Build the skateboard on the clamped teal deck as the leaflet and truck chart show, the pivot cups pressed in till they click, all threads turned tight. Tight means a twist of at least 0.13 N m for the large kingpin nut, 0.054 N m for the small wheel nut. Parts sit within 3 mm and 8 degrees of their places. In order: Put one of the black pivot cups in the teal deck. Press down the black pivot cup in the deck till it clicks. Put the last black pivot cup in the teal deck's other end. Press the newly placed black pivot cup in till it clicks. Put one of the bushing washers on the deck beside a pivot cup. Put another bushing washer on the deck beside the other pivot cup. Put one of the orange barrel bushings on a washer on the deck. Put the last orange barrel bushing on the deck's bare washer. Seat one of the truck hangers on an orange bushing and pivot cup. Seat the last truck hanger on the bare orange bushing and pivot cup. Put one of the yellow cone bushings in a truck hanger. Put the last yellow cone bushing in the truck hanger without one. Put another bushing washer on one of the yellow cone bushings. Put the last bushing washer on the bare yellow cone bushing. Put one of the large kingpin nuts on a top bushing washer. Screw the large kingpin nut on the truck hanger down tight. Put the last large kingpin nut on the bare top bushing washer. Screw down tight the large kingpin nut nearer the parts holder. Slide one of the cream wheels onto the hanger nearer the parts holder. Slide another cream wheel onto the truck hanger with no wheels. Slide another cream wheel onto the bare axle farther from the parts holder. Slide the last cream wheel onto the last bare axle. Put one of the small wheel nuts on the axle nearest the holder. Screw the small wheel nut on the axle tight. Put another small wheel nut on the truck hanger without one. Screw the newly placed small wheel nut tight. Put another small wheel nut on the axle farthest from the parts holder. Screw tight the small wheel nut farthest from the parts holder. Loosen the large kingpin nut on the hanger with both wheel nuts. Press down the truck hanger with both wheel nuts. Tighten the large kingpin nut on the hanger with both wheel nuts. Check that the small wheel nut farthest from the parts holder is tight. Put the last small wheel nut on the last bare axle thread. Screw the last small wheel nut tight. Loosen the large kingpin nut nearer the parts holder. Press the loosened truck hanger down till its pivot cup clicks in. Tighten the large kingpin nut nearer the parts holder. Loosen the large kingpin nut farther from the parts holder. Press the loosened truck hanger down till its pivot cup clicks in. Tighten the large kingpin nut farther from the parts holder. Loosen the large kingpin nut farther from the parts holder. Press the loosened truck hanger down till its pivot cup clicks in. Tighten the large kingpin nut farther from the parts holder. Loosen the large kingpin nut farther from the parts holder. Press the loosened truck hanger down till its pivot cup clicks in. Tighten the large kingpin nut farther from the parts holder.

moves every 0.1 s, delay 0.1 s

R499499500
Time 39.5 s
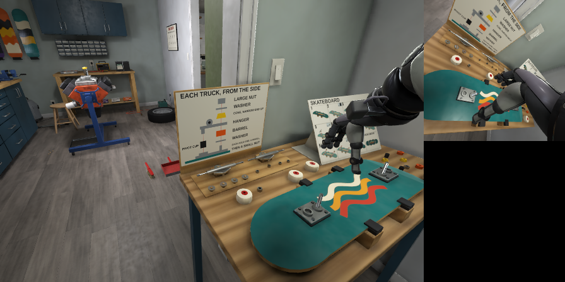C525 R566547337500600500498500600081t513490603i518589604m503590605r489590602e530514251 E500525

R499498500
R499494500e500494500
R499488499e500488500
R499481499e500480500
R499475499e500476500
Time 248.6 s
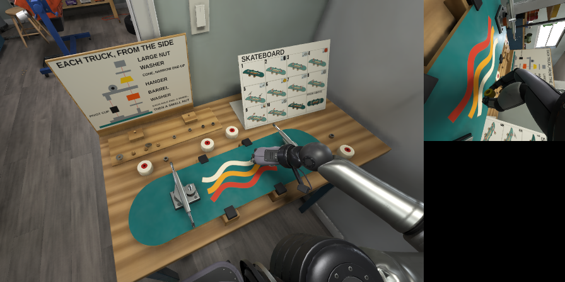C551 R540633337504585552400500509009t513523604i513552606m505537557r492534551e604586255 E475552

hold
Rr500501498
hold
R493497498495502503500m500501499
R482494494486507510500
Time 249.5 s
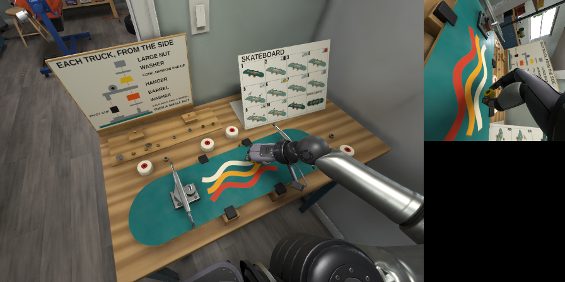C551 R533630334495594533403488519010t513523605i513552606m506538553r491536547e604585260 E475552

R465490487470513521500
R465490487471513521500
R465491487471513521500
R466492487471513521500
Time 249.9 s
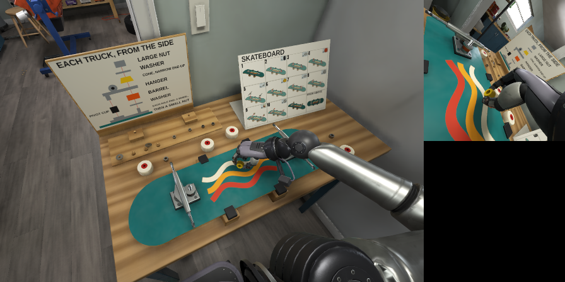C551 R521627329475597502411476540010t513523605i513552606m506538553r491536547e603584267 E475552

R466492486470513521500
R466492486470513521500
R466492486470513521500
R466493486471514521500
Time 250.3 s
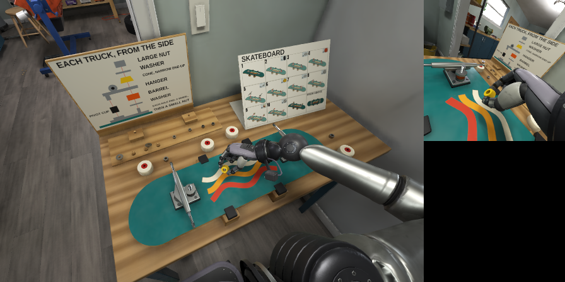C551 R509624323451584476425474561010t513523605i513552606m506538553r491536547e602583272 E475552

R466494485471514521500e496505510
R466494485471514521500
R467495484471513521500
R468498485472513520500
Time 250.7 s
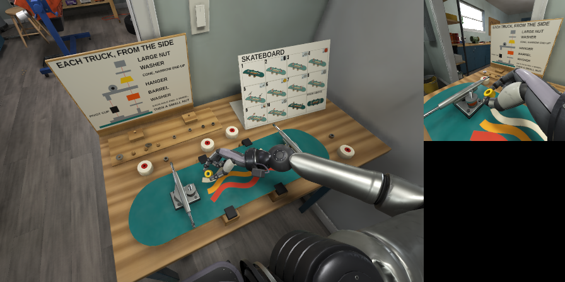C551 R497621318429558461442482579010t513523605i513552606m506538553r491536547e601583276 E475552

R472504487475511518500
R478512490481508513500
R485515493488505509500
R491511495
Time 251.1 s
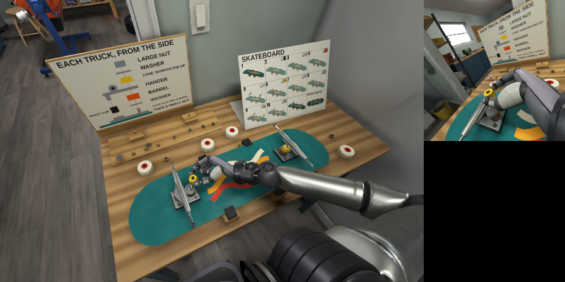C551 R488621314414530458455497589010t513523605i513552606m506538553r491536547e599591277 E475552

hold
R498502499
hold
hold
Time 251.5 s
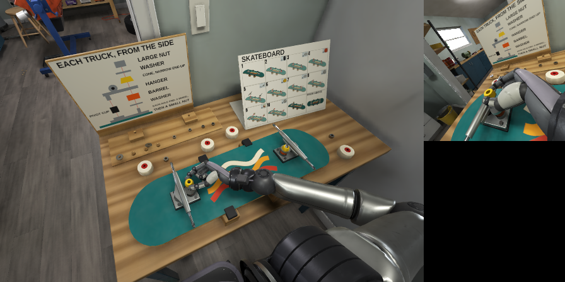C551 R486624313412524459457500590010t513523605i513552606m506538553r491536547e597596276 E475552

R499502499500500499500
R499503498499500498500
R499504498
R499504499
hold
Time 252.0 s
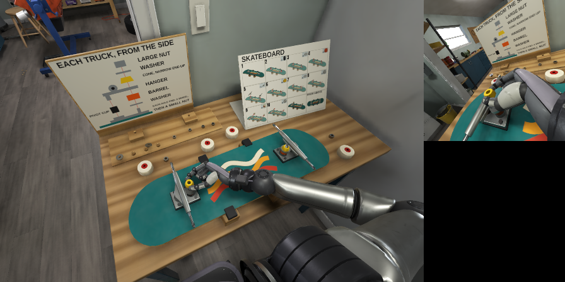C551 R486625312413525458457501590010t513523605i513552606m506538553r491536547e597595277 E475552

hold
hold
hold
R498501499501500500500
hold
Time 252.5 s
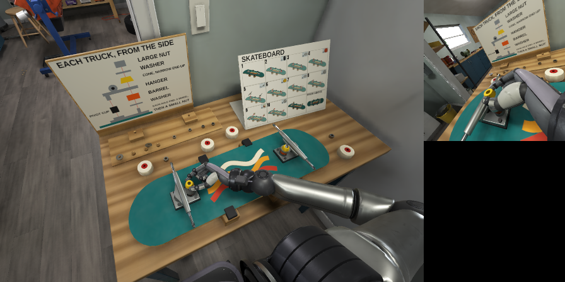C551 R486625312413525458457501590010t513523605i513552606m506538553r491536547e597596277 E475552

R498503499
R499503500
R499503500
hold
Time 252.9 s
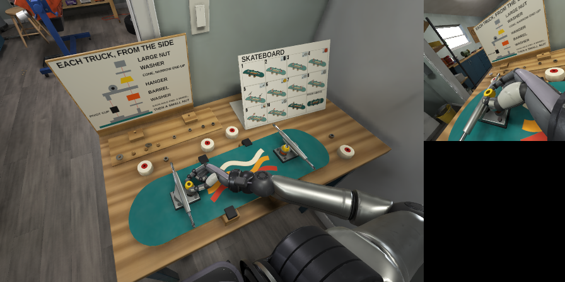C551 R485626312413525459457500590010t513523605i513552606m506538553r491536547e597597276 E475552

hold
hold
R499505500
R499510500
R499514500
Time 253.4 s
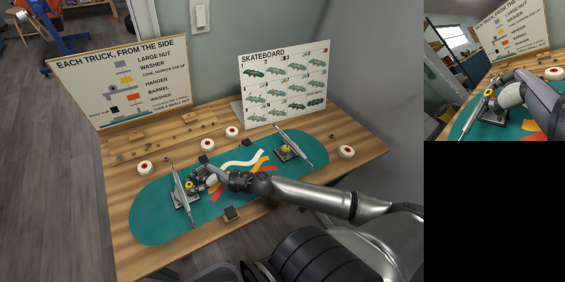C551 R485628312413525459457500590010t513523605i513552606m506538553r491536547e597597276 E475552

R499514500
R499510500
hold
hold
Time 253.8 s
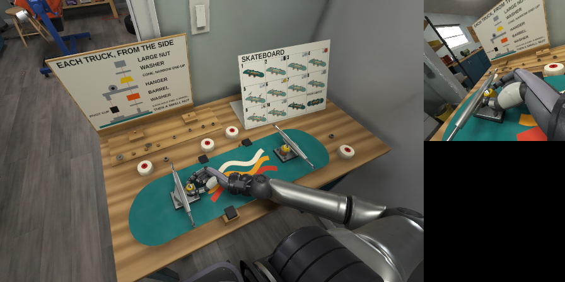C551 R485632312413525459457500590010t513523605i513552606m506538553r491536547e596601275 E475552

hold
hold
Rt500507498i501493498
Rt500501500i500499500
Rt500499500i500501500
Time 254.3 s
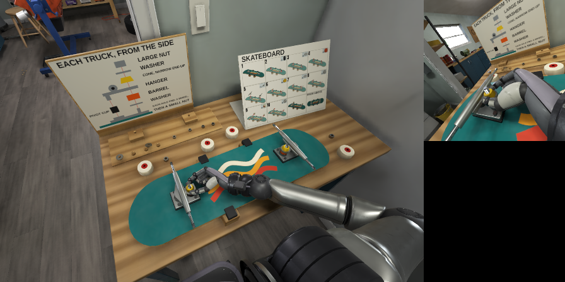C551 R485632312413525459457500590010t513523605i513553606m506538553r491536547e596601275 E475552

Rt500497500i500503500
Rt500496500i500504500
Rt500493500i500508500m500500502r500499502
Rt499491499i500509499r500499504
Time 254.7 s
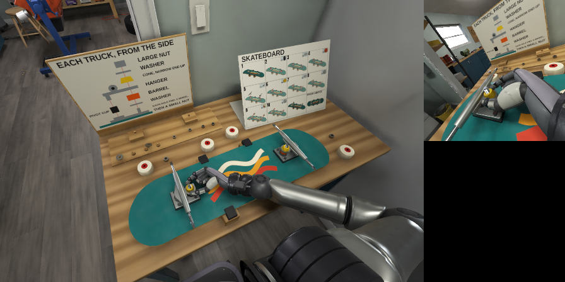C551 R485632312413525459457500590015t513520605i513556606m506538553r491536547e596601275 E475552

Ri500506499m500498506r501498505
Rt500499500m500499506r501499505
Rt500502500m500499506r500499504
R499494499m500501504r500500503
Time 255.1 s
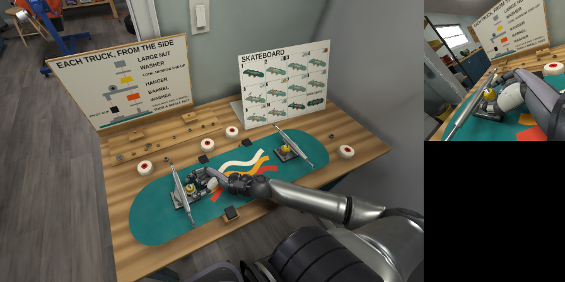C551 R485632312413525459457500590024t513513604i513563605m506536559r492534553e596601275 E475552

R499482499t500502500r500500502
R499469500
R499462500r500500501
R499458500
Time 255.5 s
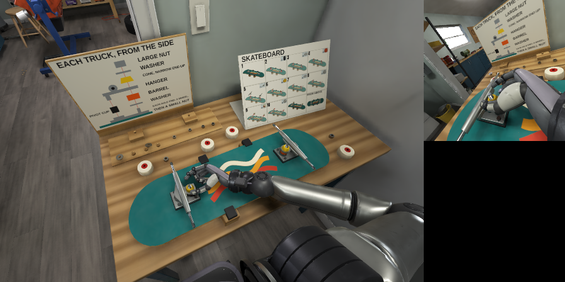C551 R486626312413525459457500590023t513515604i513563605m506537562r492534555e597597276 E475552

R499455499
R498459499
R498473498
hold
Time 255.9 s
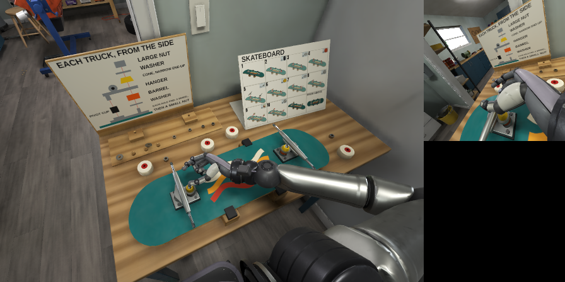C551 R486612312413526459457500590022t513515604i513563605m506537562r492534555e599586279 E475552

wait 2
R499499500
hold
Rt500498501i500503501
Rt500490501i500511501
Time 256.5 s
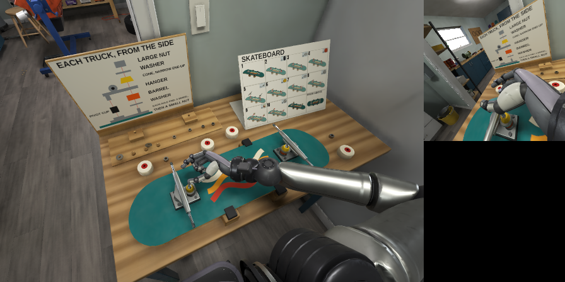C551 R486610312413525459457500590022t513515604i513563605m506537562r492534555e599583280 E475552

Rt500481500i500519500
Rt500478498i500521498
Rt500482498i500516498
hold
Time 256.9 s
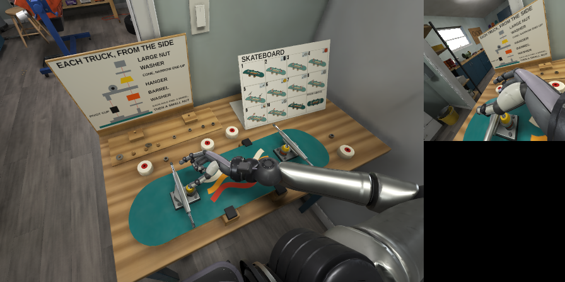C551 R486610312413525459457500590047t513500605i512581606m506537562r492534555e599583280 E475552

hold
hold
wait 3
R499501501501499499500
R500504504504498497500
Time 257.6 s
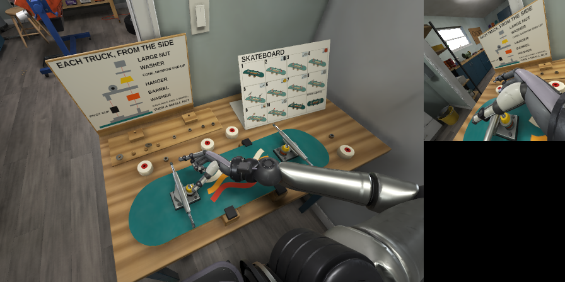C551 R486610312413525459457500590060t513490603i513588604m506537562r492534555e599583280 E475552

R501507509507496493500
R501510515510494490500
R501513520512491486500
R500514526515488483500
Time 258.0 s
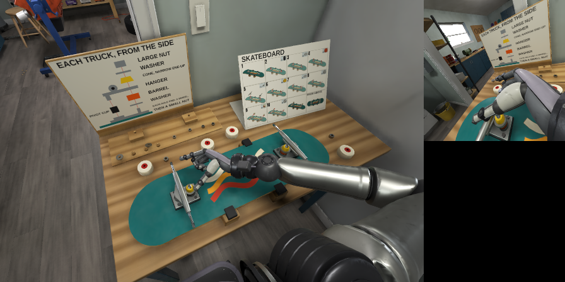C551 R486612315416533457454497589060t513490603i513588604m506537562r492534555e599581283 E475552

R499515531518486480500
R496514536520484478500
R491511541522483476500e469472543
R484508545523482474500e460473546
